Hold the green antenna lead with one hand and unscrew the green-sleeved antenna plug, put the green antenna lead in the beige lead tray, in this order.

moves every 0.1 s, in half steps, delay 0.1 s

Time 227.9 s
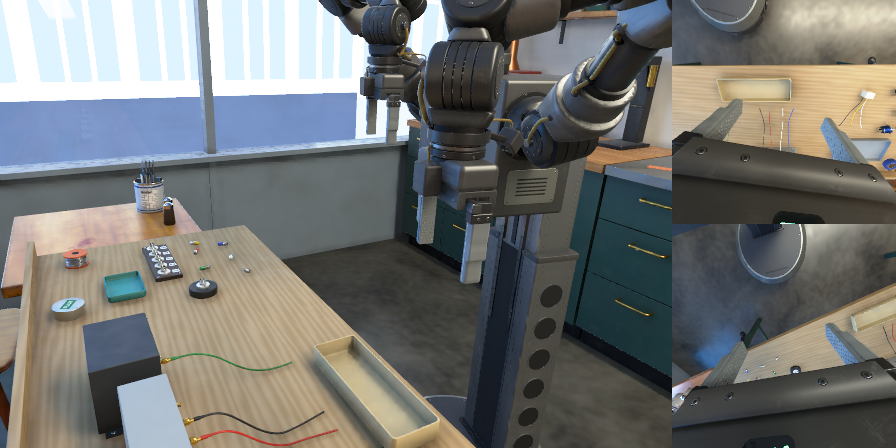C520 R525546509500600500526500403110e503469568 L535562391500600500526500403110e596474396

hold
R500496500 L500496500
R500484500e500484500 L500484500e500484500
R500468500e500468500 L500468500e500466500
R502452501e502454501 L500452500e500454500
R500444503e505450504 L502444501e502452504
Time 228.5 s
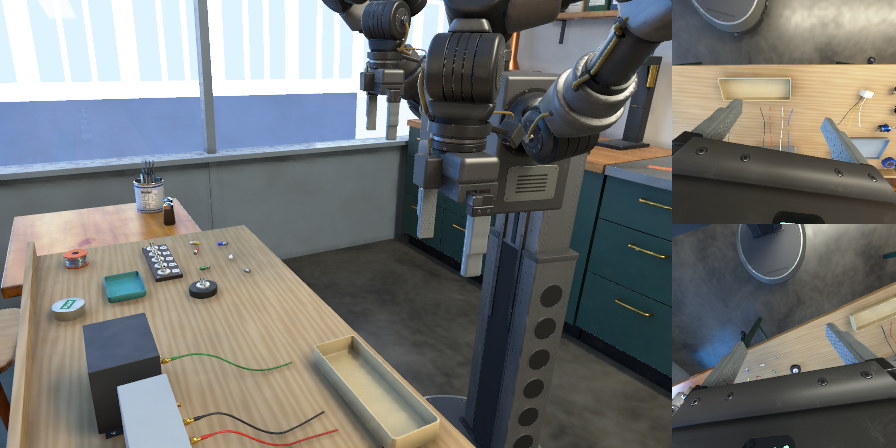C520 R525541508500600500526500403110e503463568 L535558391500600500526500403110e596468396

R500448503e503452502 L500446503e502452504
R500454500e500456500 L500454503e500454500
R500458500e498456499 L500458500e498456499
R498456499e500456500 L498456499e500456500
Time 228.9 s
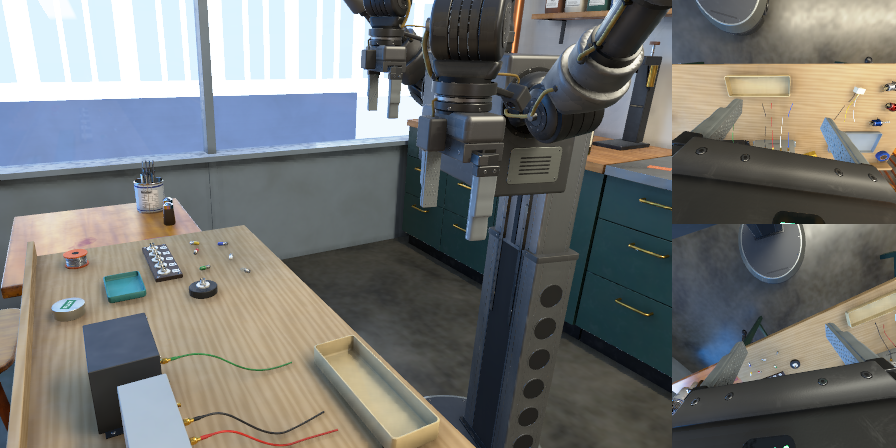C520 R525531509500600500526500403110e503453568 L536547391500600500526500403110e596459396

R500456500e500456500 L500456500e500456500
R502456501e500456500 L502456501e500456500
R502460501e498458499 L502458501e498458499
R500470500e495464496 L500468500e496462495
